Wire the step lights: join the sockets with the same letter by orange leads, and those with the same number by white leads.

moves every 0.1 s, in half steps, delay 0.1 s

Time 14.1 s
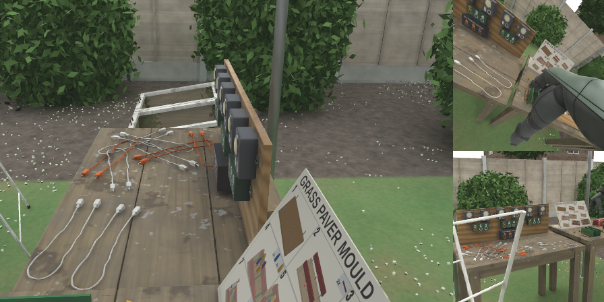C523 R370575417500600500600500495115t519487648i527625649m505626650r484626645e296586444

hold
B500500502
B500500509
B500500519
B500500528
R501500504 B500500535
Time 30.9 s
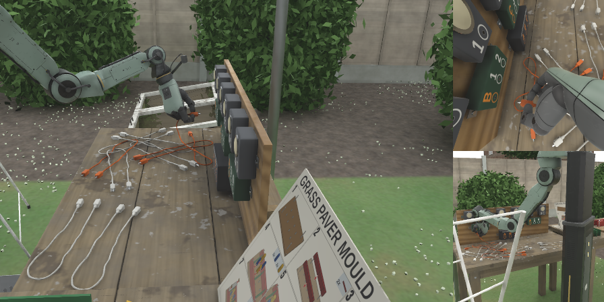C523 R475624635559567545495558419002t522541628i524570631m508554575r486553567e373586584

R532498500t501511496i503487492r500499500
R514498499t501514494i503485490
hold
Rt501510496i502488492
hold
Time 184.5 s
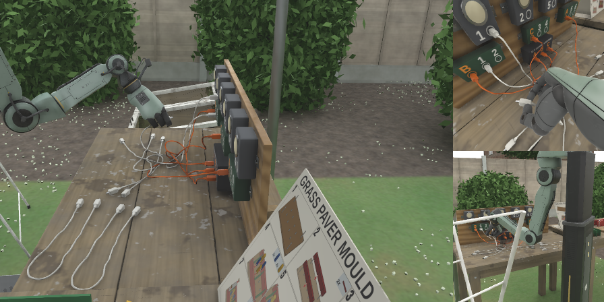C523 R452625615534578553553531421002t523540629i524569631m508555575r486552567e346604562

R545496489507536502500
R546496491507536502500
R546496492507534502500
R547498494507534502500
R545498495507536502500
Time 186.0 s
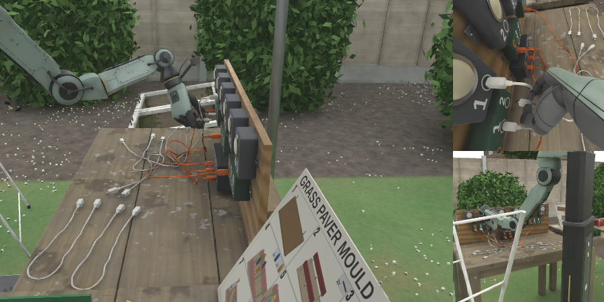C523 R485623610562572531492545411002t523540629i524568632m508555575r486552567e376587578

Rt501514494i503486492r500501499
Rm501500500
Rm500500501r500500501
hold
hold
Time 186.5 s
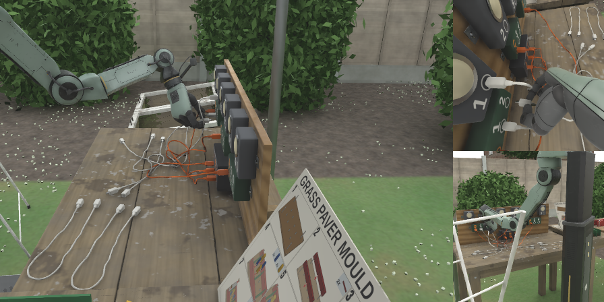C523 R485624610562572531492545411002t523540629i526568632m508555575r486553566e376587578

hold
R511494500500492506500
R520490501499486513500
R522490500499486513500t501515493i502484491m500499501r500499501
R517494500500490511500t501514493i502485491
R511496500500494506500
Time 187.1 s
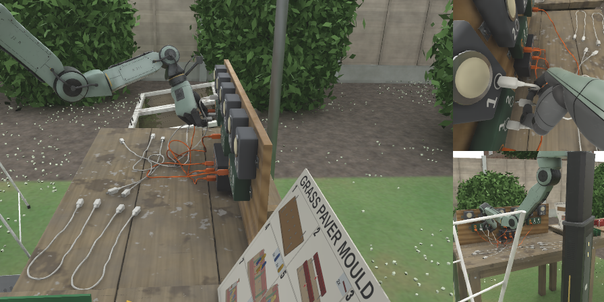C523 R488622611553577536496544410002t523540629i525568632m508554575r486552567e382582578

R509498501
R509500501
R510498503
R510498503t502517492i500484490
R507500502t502515493i500485491
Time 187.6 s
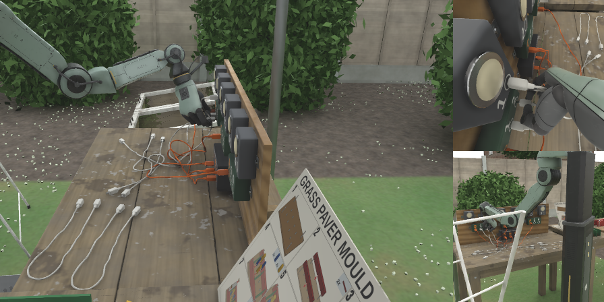C523 R490622611551578537497544410001t522540629i528568632m508554576r486552567e384581579

Rt503518491i501482489
R504500500t504520489i504480487
Rt504523487i505478485
Rt505525486i506476483
Rt505527484i506474481
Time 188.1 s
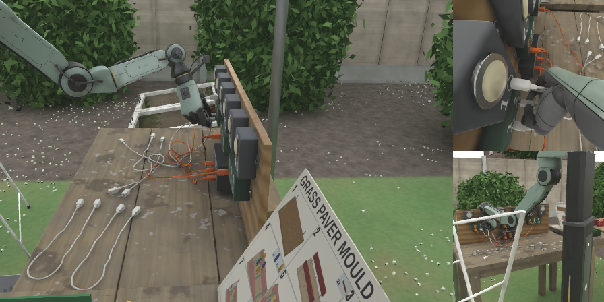C523 R491622611551578537497544410002t520540629i524568632m508554576r486552567e385580579

hold
Rt506527484
hold
hold
R501500502499500503500
R501498504498500507500
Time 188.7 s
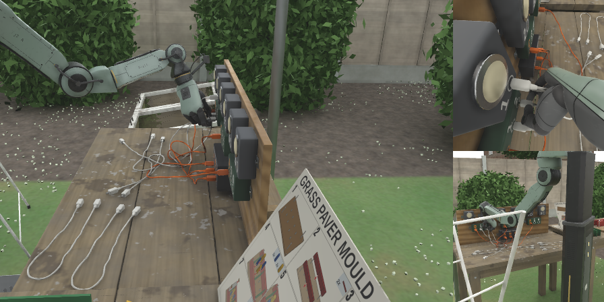C523 R491622611551578536497544410001t520540629i525568632m508554576r486552567e385580579

R503498503
hold
R505500502
R508500503
R510500503
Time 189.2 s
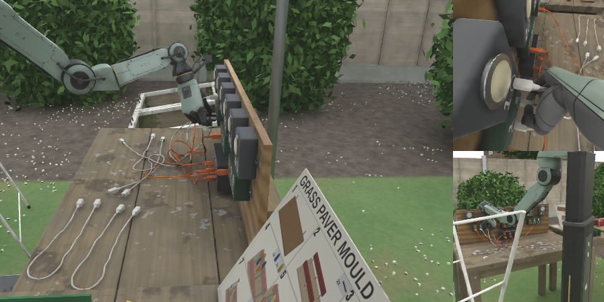C523 R491622611548580536495543410001t520541629i525569632m508554576r486552567e386578580

R510500503
hold
hold
R505500502
hold
hold
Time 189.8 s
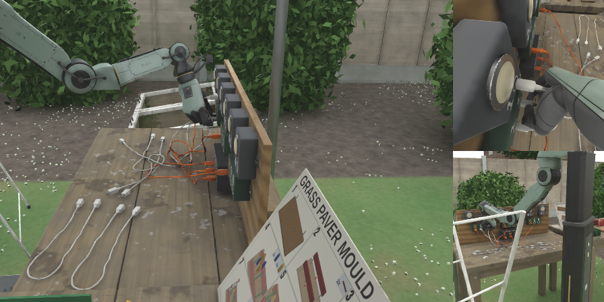C523 R492622611548580536495543410001t520541629i525568632m508554576r486552567e387578580

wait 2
R501500502
R496500501
R494502502500500500500
R493502503
hold
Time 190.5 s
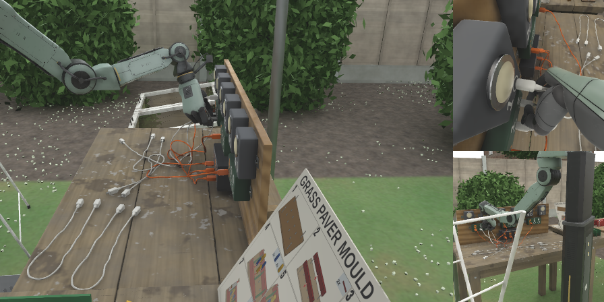C523 R492622611549580536495543410001t521540629i525568632m508554576r486552567e387578580

hold
hold
hold
R503502501
R507500502
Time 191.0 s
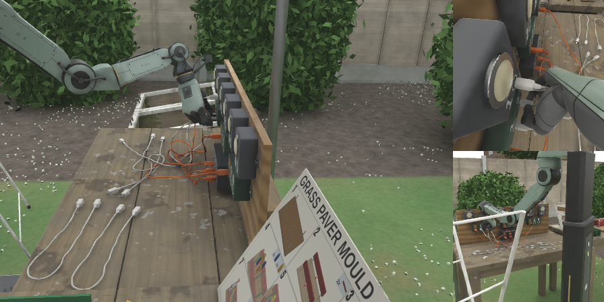C523 R492622611548580536495543410001t521540629i525568632m508554576r486552567e387578580

R510500503
R510500503
R505500502
R501500502
R499500503
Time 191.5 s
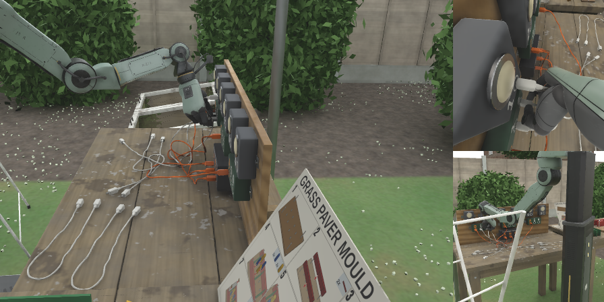C523 R492622611549580536495543410001t520541629i525568632m508554576r486552567e387578580

R499500503500500500500
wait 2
R501500502
hold
Rt505524486i505476483m500500501r500500501
Rt503512494i502489491m500499506r500498505
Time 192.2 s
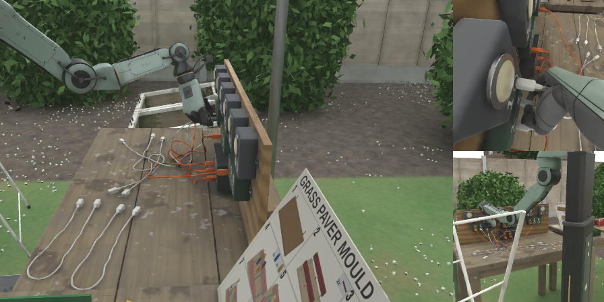C523 R492622611549580536495543410001t521540629i525568632m508554576r486552568e387578580

Rt502498499i499505497m500498509r500497509
Rt502492501i499512498m500500508r500499508
Rt502490502i499512500m500500504r500499507
Rt501492501i499511501m500500503r500499504
Rt500498499i499506500m500500505r500499503
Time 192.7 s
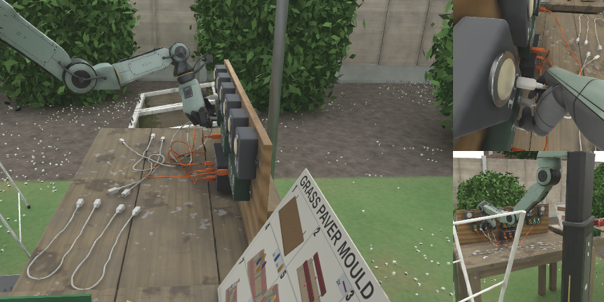C523 R492622612549580536495543410016t523532630i523581630m508552585r487549578e387577580

Ri499504500
R495498498
R483496496i499500500
R468492491500498500500i500499500
R456486487497492499500i501497500
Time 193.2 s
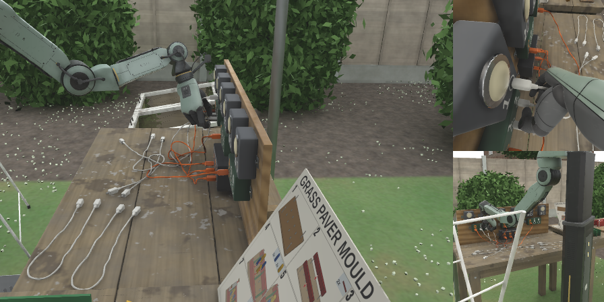C523 R489621610548580536496543410017t523532629i523584630m508553590r487548580e384581579

R451484485496482500500i501496500
R449486486496472500500i500497500
R452486487493466498500
R453488489493462498500
R451490489493462498500
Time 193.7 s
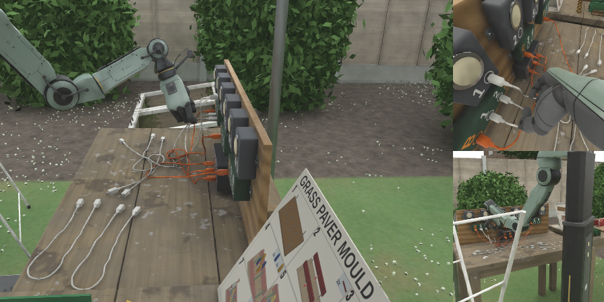C523 R475617607539581544520538410015t523532629i523580630m508553590r487548580e372592572

R449492490492464497500
R450492494494464496500
R451494496494462496500
R449496496494464496500
R448500499494464496500
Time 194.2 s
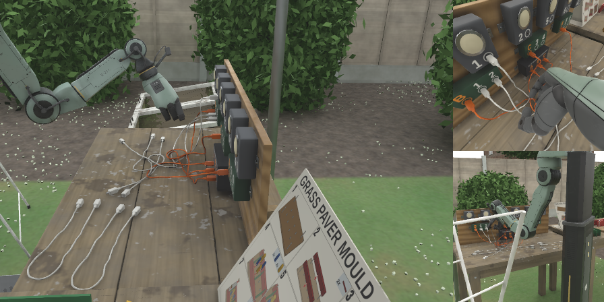C523 R460615606525583549552531421015t523532629i523580630m508553590r487548580e359600565

R449502503494462496500
R450504505495462493500
R451508506497464493500
R452510510498464494500
R451512513496464495500
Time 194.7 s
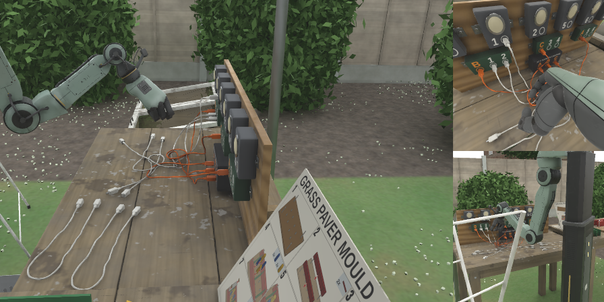C523 R445616607512585552578524443015t523532629i523580630m508553590r487548580e345605558

R452516515498464494500
R455518516499462492500
R457518517499462492500
R458522519500464494500
R458524519500464494500
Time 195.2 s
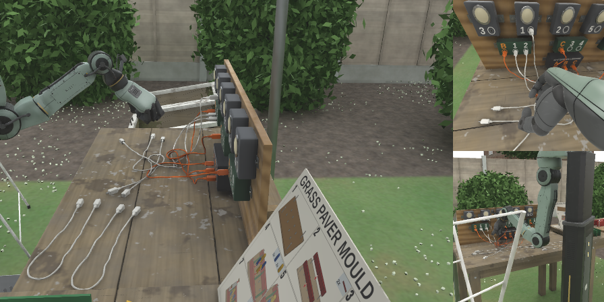C523 R432621612499586552595517473015t523532629i523580630m508553590r487548580e334607551

R459526521500462494500
R461526522502462493500
R464528523502464493500
R466532522502464493500
R466534524503464492500
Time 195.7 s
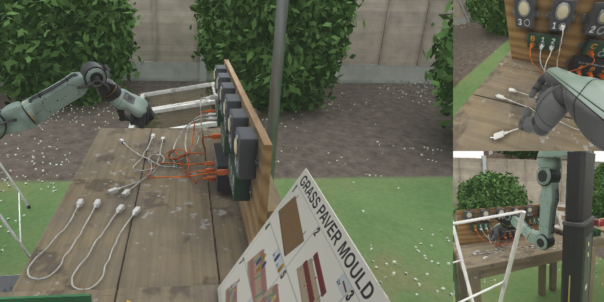C523 R421629618487586549599510509015t523532629i523580630m508553590r487548580e326608547

R468536523503464492500
R472538522503464492500
R474542521504466494500
R477544518503476497500
R484544513
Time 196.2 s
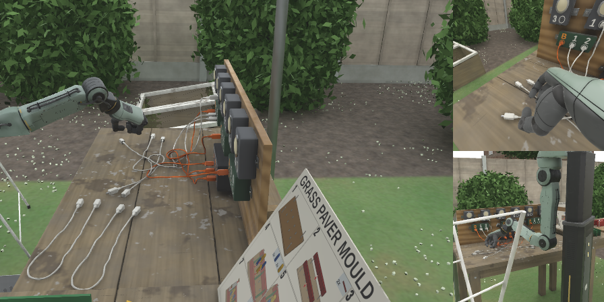C523 R413640624478586546592503539015t523532629i523580630m508553590r487548580e323608546

R490534508500498500500
hold
hold
hold
hold
hold
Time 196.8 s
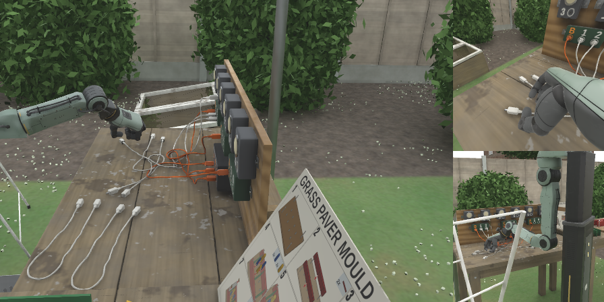C523 R412644625478586545592503540015t523532629i523580630m508553590r487548580e322608545

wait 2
R486514514504498494500t499502500i500498500
R475528529507494491500t500504498i501495498m500500499r500500499
R475534529505494491500t500499500i500499500m500499500r500500501
R482534520504496494500t500501500i500498500r500500499
R490528513505498496500t501509497i501491497m500500498r500500498
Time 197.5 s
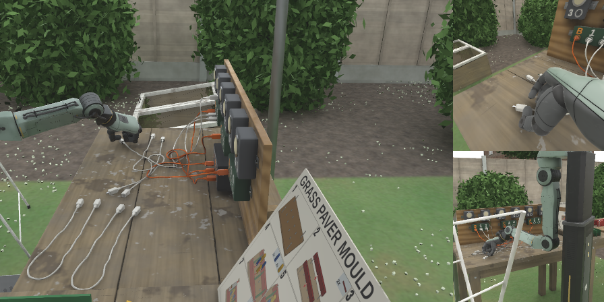C523 R407651631481586548590496543012t522534628i523578630m508552589r487548580e319608543

R496522506t500500501i500500501m500501500r500500499
R497518503t500499501r500500501
R498512501m500500502
R500506500
Rt499498501
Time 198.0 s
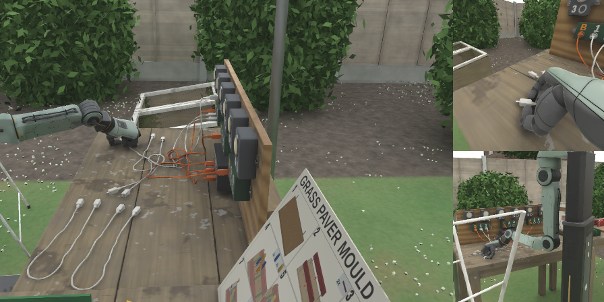C523 R407655632482585549590494543010t523536628i523578631m508553590r487548580e318608543

hold
hold
Rt499502501i501496500
Rt499503501i501495500
Rt499503501i500495500
Rt499503501i500495500
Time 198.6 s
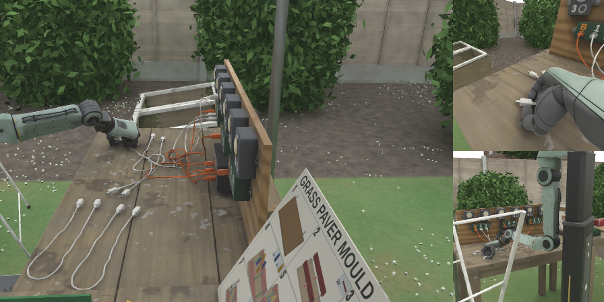C523 R407655631482585549590495543006t524538628i524573631m508552590r487548580e318608543

Ri500495500
Ri501495500
Rt499502498i501495497m500500499
Rt500513494i503486492m500500497r500500497
Rt502523488i505478486m500499496r500500496
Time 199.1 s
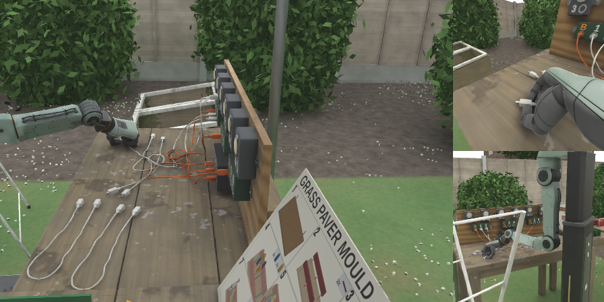C523 R407655632482585549590495543002t524539628i525569630m508552589r487548579e318608543

Rt502525487i505477485m500500496
Rm500500496r500500497
Rt502525486i505476484m500500496r500500497
Rm500500496r500500497
Rm500500496r500501497
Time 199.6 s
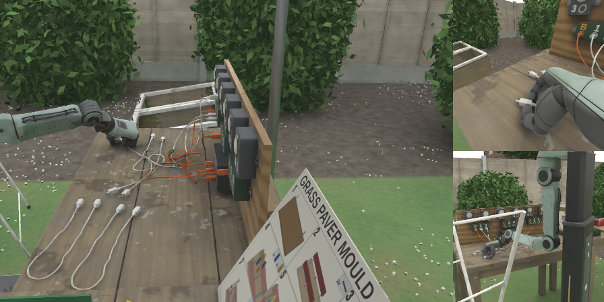C523 R407655631482585549590494543001t524540628i525568631m508552583r487549574e318608543

Rm500500496r500501497
hold
Rm500500497r500501497
hold
Rm500501498r500501498
R498498501m500502498r500501498
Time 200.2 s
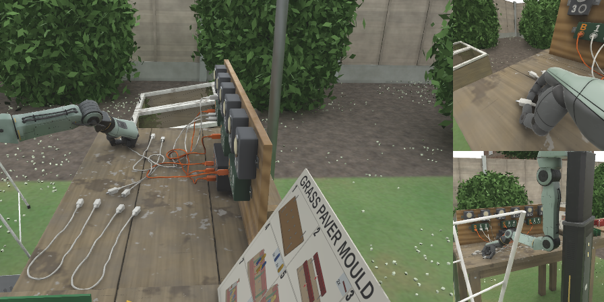C523 R407655631482585549590494543001t524540629i525568631m508553577r487550569e318608543

R500484500
R504464499500504500500t502524486i505478484r500501499
R509446490500510500500t501520489i503481487m500501499r500501499
R513442480500520500500t501516492i503485491m500501498r500501498
R521446472503530501500t501515493i503486492
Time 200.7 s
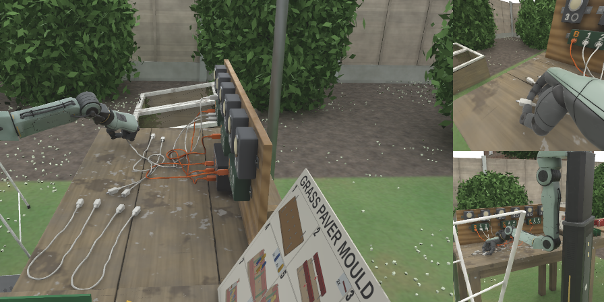C523 R409644629486585550593494536003t524540629i525568631m508555575r486552567e317608542

R528450467503536501500t501517491i503484489m500499500r499500500
R535454463503538501500t502520490i504481488m500499501r500500501
R536460460503538501500t501521488i502479486
R537462457502538499500t503524486i505477484m500500501
R539464457502538499500t503525485i506476483
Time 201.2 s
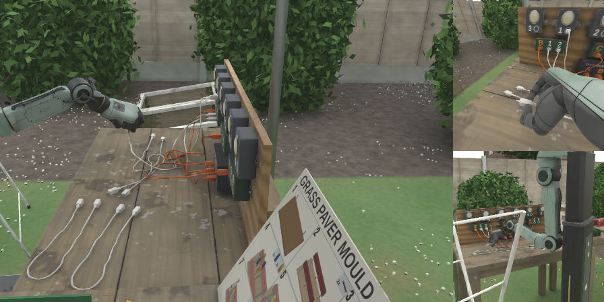C523 R419632619504583555600495501002t523540629i525569631m508554575r486552567e314608540

R541468456502538499500i505476483
R543468457502538499500
R543470457502538499500
R543472457502538499500
R543472457502538499500
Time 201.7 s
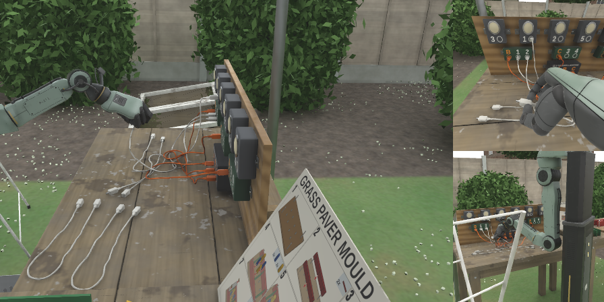C523 R431623607524582553594495465002t523540629i525569631m508554575r486552567e317608542

R546472458501538497500
R546474458501538497500
R546474458502538499500
R548474459501538497500
R548476459501538497500
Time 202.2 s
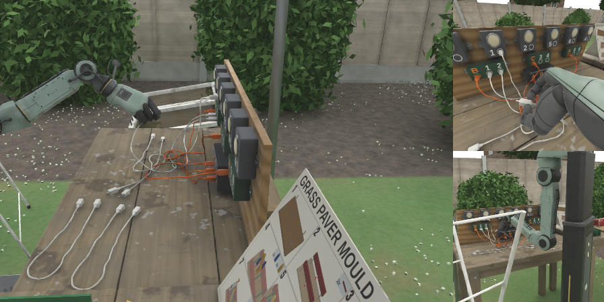C523 R443616596540580544578495437002t523540629i525569631m508554575r486552567e324608546

R548478459501540497500
R549478461499540498500
R550478463499538498500
R552478462501538497500
R553480464501538497500
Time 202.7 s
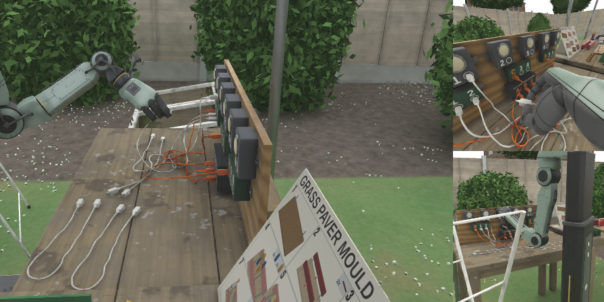C523 R458609583557578526547495412002t523540629i525569631m508554575r486552567e341606555

R553480466499538498500
R554480468499538498500
R557482469501538497500
R557484471501538497500
R559484475499536498500t503523487i505478485
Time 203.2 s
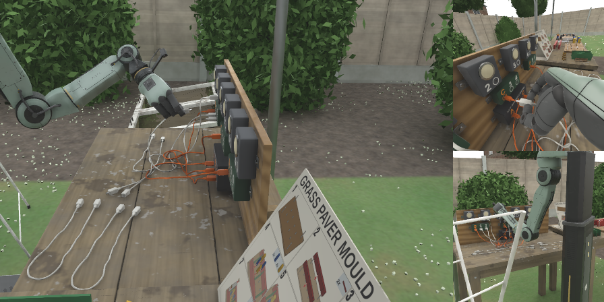C523 R472604574564576507516496401002t523540629i525569631m508554575r486552567e356601563

R563486479499534498500t503525485i505476483
R561488485499526498500t503523487i505478485
R553492492499512498500t504525485i506476483
R535496497
hold
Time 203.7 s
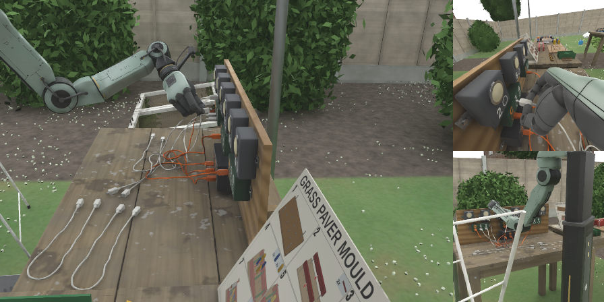C523 R489602569565575492493495400002t523540629i524568631m508554575r486552567e376590570

R501500502t503524486i505478484
Rt502520489i504481487m500500499r500500499
Rt501516492i503485491m500501498r500501498
Rt501512494i502488493r500501499
Rm500500501
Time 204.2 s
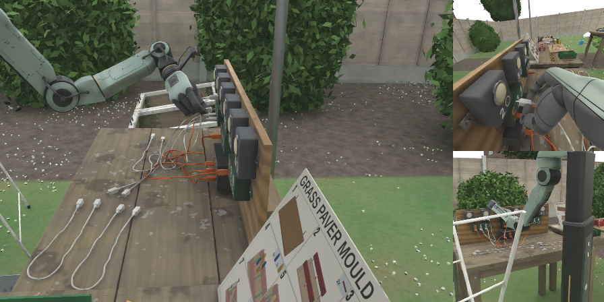C523 R489602569565575492493495400002t524540629i526569631m508555574r486553566e376590570

Rm500499501r500500501
hold
hold
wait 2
R510494498498496512500
R519490499497490520500
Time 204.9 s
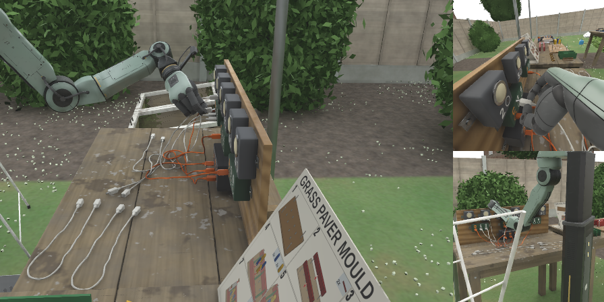C523 R489601569563577493495495400002t523540629i524569631m508554575r486553566e377589570

R522490500497490520500t502513493i503487492m500500501r500499501
R520496501498492518500t502512494i503488493
R513496501500494511500i502488493
R510498503
R509500501
